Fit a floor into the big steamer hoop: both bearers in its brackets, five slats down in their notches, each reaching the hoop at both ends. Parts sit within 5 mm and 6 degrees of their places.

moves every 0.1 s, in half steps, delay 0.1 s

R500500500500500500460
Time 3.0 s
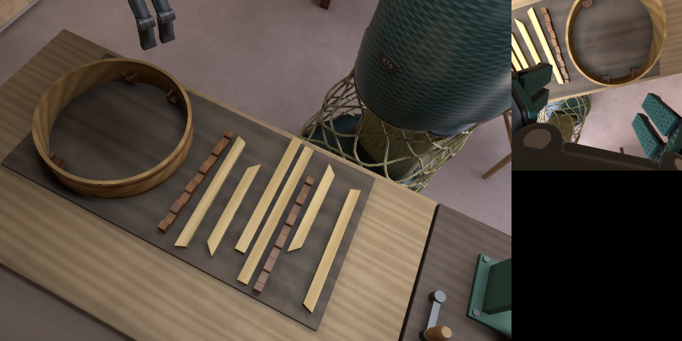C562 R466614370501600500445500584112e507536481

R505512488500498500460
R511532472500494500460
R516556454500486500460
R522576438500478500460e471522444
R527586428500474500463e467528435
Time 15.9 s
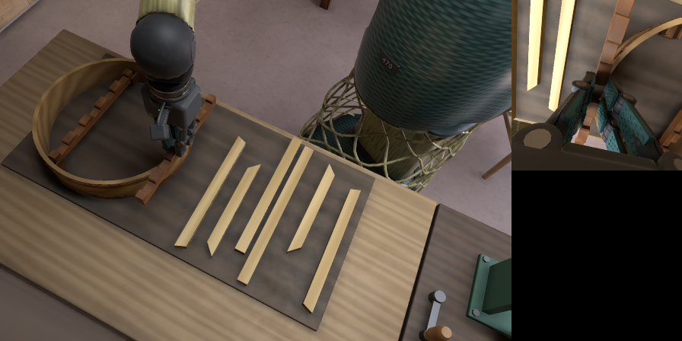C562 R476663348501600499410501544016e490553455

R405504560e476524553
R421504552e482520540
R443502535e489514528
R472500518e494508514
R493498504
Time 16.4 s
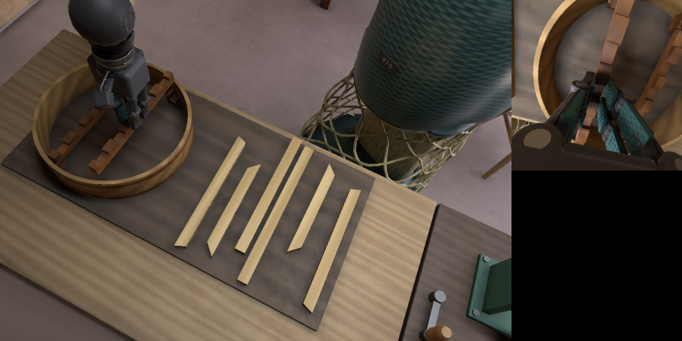C562 R455664361501600499410502544016e484559469

hold
hold
hold
hold
R504514499
R505532496
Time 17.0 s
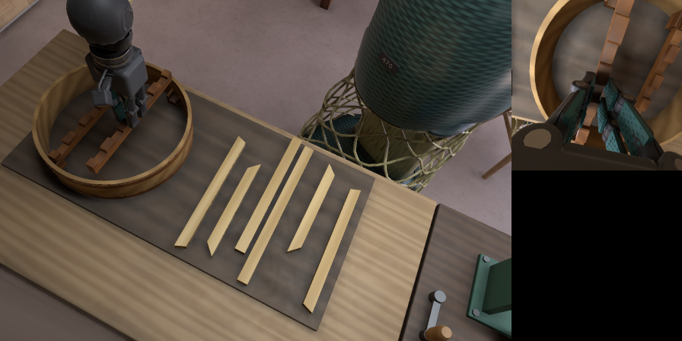C562 R455664362501600500410501544016e484559469

R509540495
R511538495
R509530495
R505524496499500498500
R502520499e491514498
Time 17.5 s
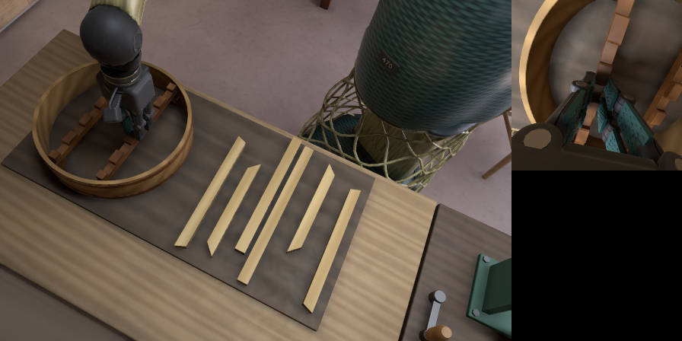C562 R457674360501600500410501544016e482562465

R500518500e491514498
R500518500e495510495
R502516499e496506495
R502508499e497502497
R500502500e498500501
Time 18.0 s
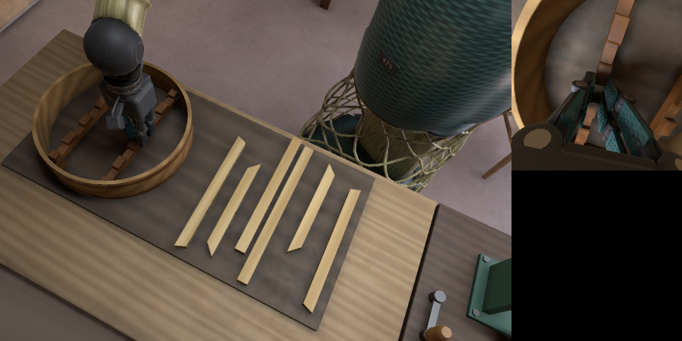C562 R457679360502600500410502544016e481564464

hold
hold
R500500500500500500510
R500500500500500500509
hold
hold
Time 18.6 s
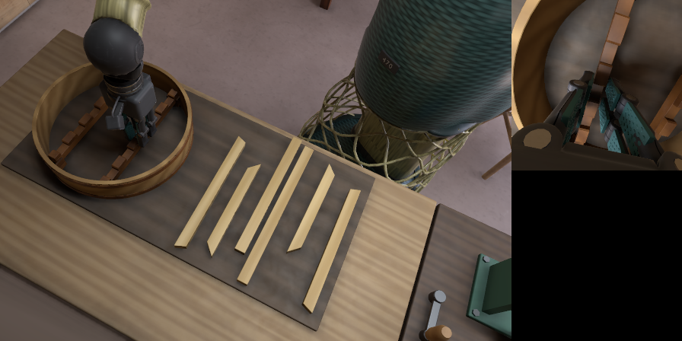C562 R457679360502600499410502544025e481564465

R503484497
R509454493
R531438479501500502506
R565444457501498502500e526466476
R591464439e526472453
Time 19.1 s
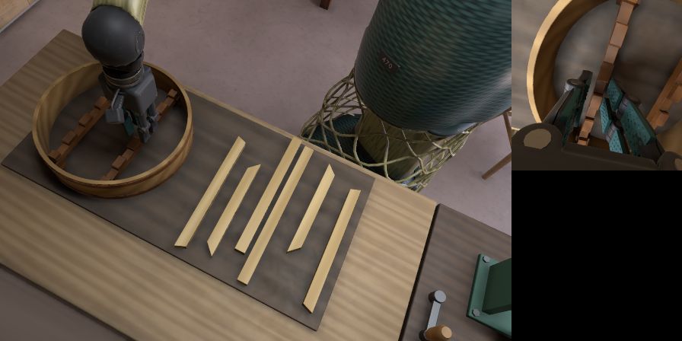C562 R460671358501600499410501544026e484560464

R603492431502498499500e527476434
R604514429e526484422
R601534430500498500500e524494416
R585544440e519502422
R563548457e511510437
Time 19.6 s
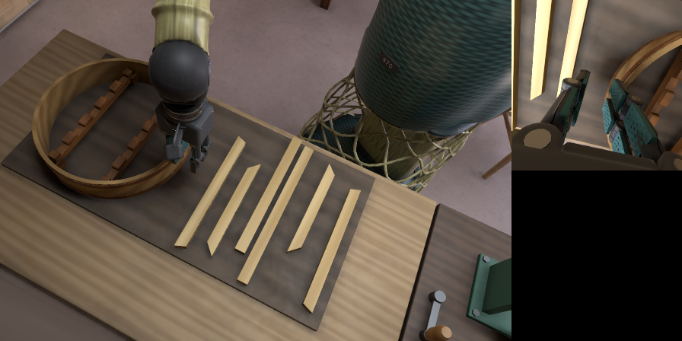C562 R487670340500600500409500542031e491554446

R537538477
R516518491
hold
hold
hold
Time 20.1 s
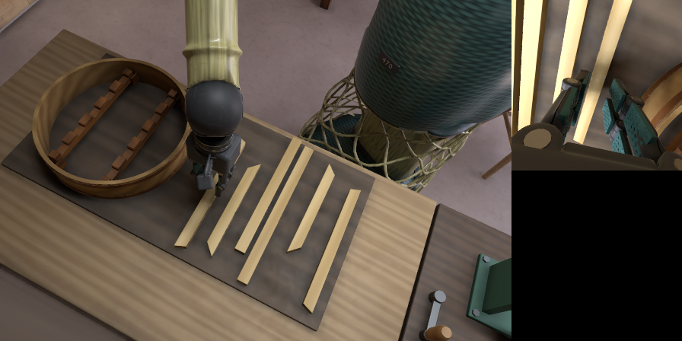C562 R496678334500600500409500542031e493555436

R500524500502498499500
R500548500
R499550498500500500500
R499536498e490518488
R500518500
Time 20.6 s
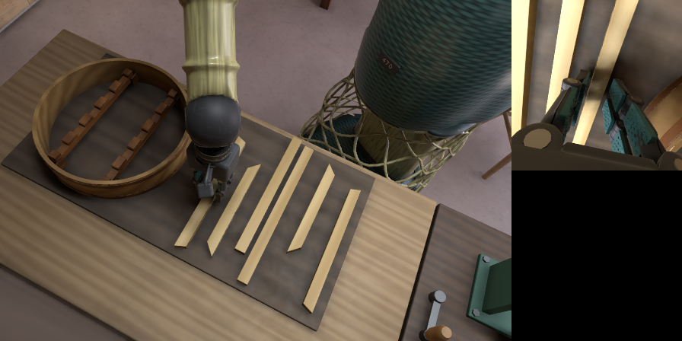C562 R496686334501600501409500542031e492558433

hold
hold
R502498501500500500469
hold
R500500500
